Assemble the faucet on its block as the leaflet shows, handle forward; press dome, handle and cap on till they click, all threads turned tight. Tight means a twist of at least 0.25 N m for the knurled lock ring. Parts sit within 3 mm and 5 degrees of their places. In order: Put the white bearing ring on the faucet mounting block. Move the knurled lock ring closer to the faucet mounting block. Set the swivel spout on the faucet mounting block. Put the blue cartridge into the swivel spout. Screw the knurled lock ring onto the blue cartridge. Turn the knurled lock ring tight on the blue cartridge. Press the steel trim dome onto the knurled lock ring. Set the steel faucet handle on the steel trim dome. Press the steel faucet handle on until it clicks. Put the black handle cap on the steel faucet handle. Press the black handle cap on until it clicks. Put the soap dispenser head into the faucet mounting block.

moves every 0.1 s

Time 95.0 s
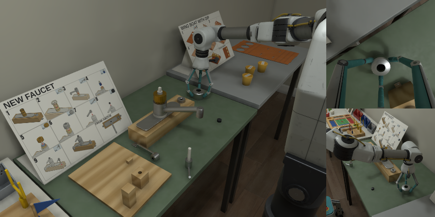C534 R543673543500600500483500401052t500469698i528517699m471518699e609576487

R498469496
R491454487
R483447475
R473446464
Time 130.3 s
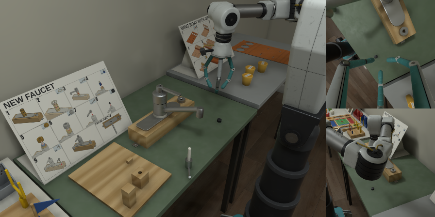C534 R556641496500600501517500599043t500472699i524514699m476514699e636569533

R521548484
R512536490
R505521495
hold
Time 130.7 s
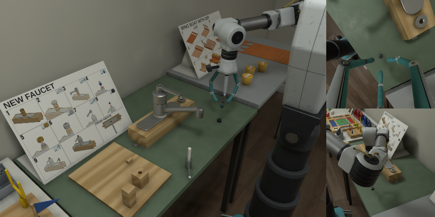C534 R562654492500600500517500599043t500472699i524514699m476514699e640573531

hold
hold
hold
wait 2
R500520499
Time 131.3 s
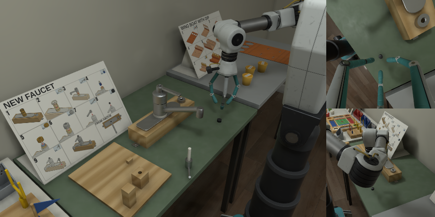C534 R562655492500600500517500599043t500472699i524514699m476514699e640573531

R500540499t500510498i487493497m513493497
R500553499t500502500i498499500m501499500
R499550499t500506499i492495498m508495498
R500538498t500498502i504502502m496502502
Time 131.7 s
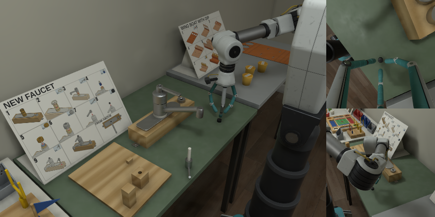C534 R562667492500600500517500599031t500477699i518511698m482511698e640578529

R500524498t500499501
R500512499
hold
hold
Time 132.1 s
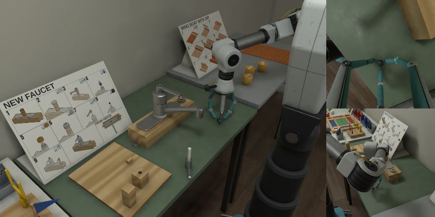C534 R562675492500600500517500599035t500476700i521512700m480512700e640581528

hold
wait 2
R500500498t500503500i497498500m503499500
R500501498t500509500i492495500m508496500
Rt500502499i497498499m503499499
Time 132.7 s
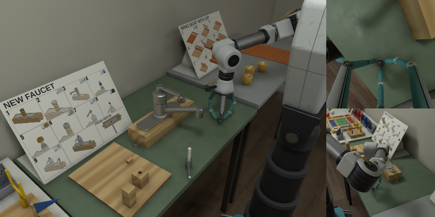C534 R562676492500600500517500599031t500478700i519511700m481511700e640581528

R500501499t500506498i491495497m508495497
Rt500504500i496498500m503498500
R500500499t500502501
Rt500499500i499500500m500499500
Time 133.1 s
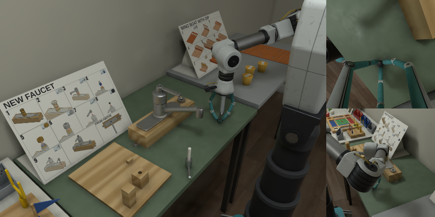C534 R562676492500600500517500599017t500484699i512507700m487508699e640581528

Rt500503498i494496497m506496497
Rt500506497i492495496m508495496
Rm508496497
R500497498t500507498i492495497m508496497
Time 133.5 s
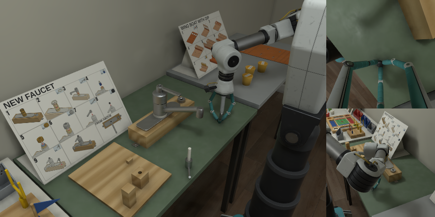C534 R562676492500600500517500599015t500484698i511506698m488507698e640581528

R500486498
R498472498
R488457497t500506499
R476449495500499500500
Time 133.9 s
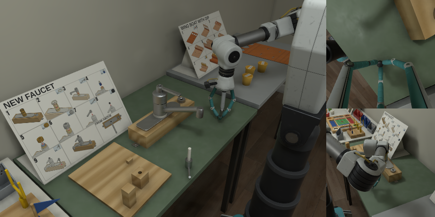C534 R561672492500600500517500599015t500484698i511506698m488507698e639579529

R463446493500498499500
R456447492500498499500
R451449491500498499500e449493506
R449451491500498500500
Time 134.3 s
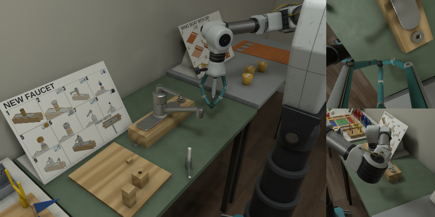C534 R548654490500600500515500599015t500484699i511506698m488507698e626578531

R447453490500498500500
R445454490500498500500
R444455490501498500500
R444456490501498500500
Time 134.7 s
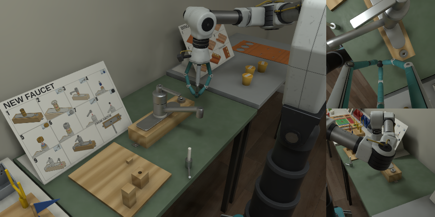C534 R531639487500600500513500599015t500484699i511506698m488507698e607575531

R444457490501498500500
R443458489500498500500m507494497e444476492
R442459489500498501500e445467491
R443460489500498501500e448469488
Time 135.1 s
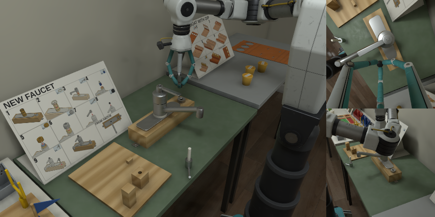C534 R513626484500600500510500599015t500484699i511506698m488506698e588568528

R447465490500498501500e454469487
R455472491500498501500e462469488
R468483494e475476492
R481493496t500507498m508496498
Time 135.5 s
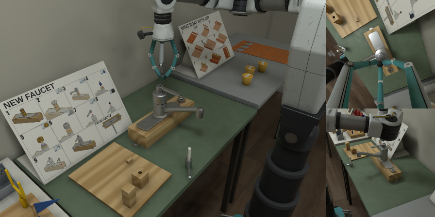C534 R498617482500600500508500600015t500484699i511506698m488506698e575558524

R491500498
hold
hold
hold
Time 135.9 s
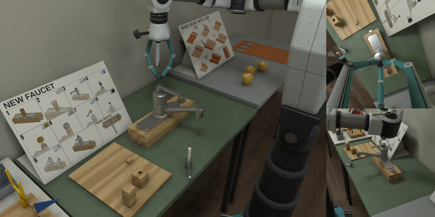C534 R495617481500600500508500600015t500484699i511506698m488507699e573557523

hold
hold
hold
R501499499
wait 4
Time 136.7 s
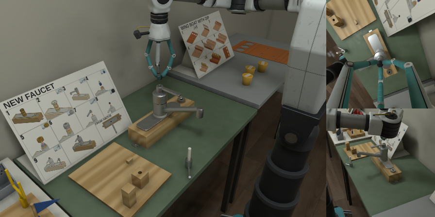C534 R496617482499600500508500600015t500484699i511506698m488507699e574557523

R501506499500500499500i493494498m508494497
R501512500499500499500
R501517500
R501516500498500500500
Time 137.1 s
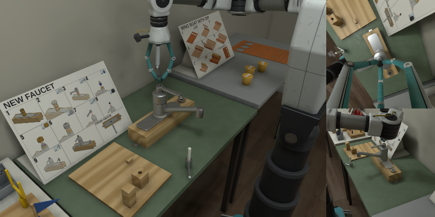C534 R496621482500600499508501600015t500484699i512506699m488507699e574559523

R501514499
R501510499
R501507499500500500500
R501505499
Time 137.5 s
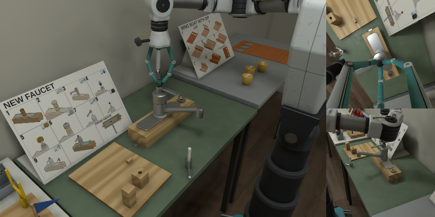C534 R496624482500600498508502600015t500484699i512506699m489507699e575561523

hold
R500501498i492495497
hold
hold
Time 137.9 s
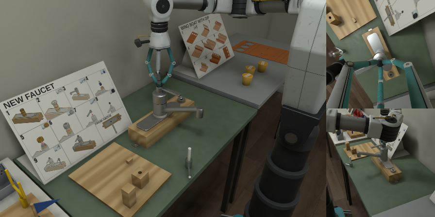C534 R496625482500600498508502600015t500484699i512506699m489507698e575561523

hold
Rt500505499i494497498m505496498
R500498499t500502499i498499499m502499499
Rt500499500i501500500m499500500
Rt500499500i501500500m499501500
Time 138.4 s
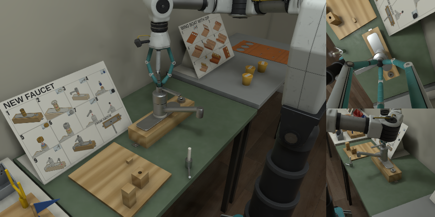C534 R496625482500600498508502600016t500483699i512506699m488507699e575561523

Rt500498500i502501500m499501500
Rt500498500i502501500m498501500
R501499498t500496500i505503500m495502500
Ri505504500m495503500
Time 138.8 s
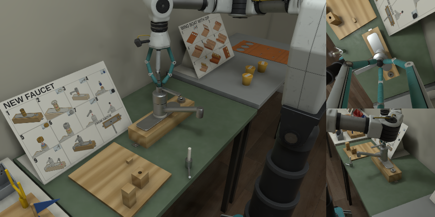C534 R496625482500600498508502600024t500480699i515508699m485509699e575561523

hold
hold
Rm499501500
hold
Rt500500501m499500501
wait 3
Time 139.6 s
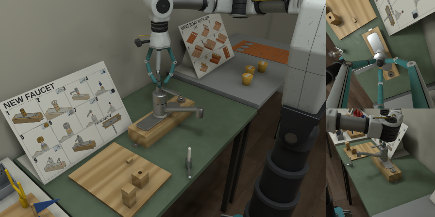C534 R496625482500600498508502600031t500478700i519511699m480511700e575561523

R500493498501500500500
R501487497502500500500
R501485497
R501487497
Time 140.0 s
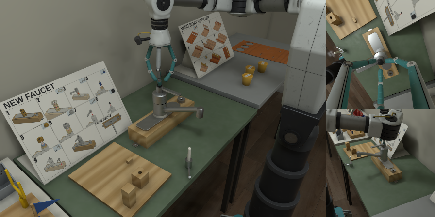C534 R496622482500600499508501600031t500478700i519511699m480511700e574560523

R500491498501500500500
R500495498
hold
hold
hold
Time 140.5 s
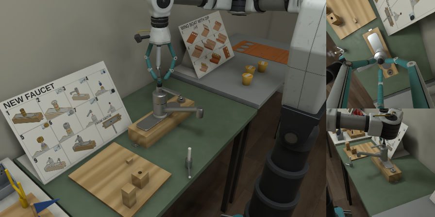C534 R496620482500600500508500600031t500478700i519511699m480511700e574559523

Rt500506500i496498501m505497500
R499500498i496498501
R499501498t500506500i496498500m505497500
Rt500506500i494497500m505497500
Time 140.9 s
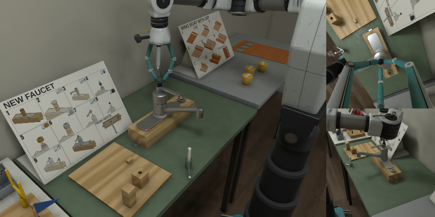C534 R496621482500600500508500600019t500485700i515509700m486508700e574559523

R500501498t500506500i494497500m505497500
R500501498t500505500i495497500m505497500
R500501498t500503499i496498499m503498499
R500501499t500508497i491495496m509495496
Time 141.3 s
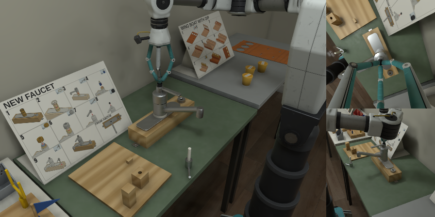C534 R496621481500600500508500600005t500492699i508505699m492505699e574559523

R500502499t500501500i498499500m501499500
R500503499i501500501
R500505499t500498501
R500506498
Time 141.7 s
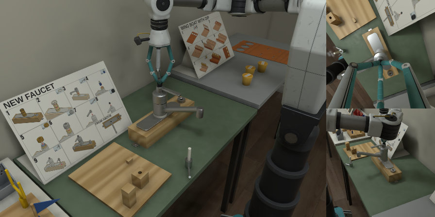C534 R496623482500600500508500600003t500492700i507504699m492504699e574560523

R500508498
R500510498
R500510498m501500500
R500510499
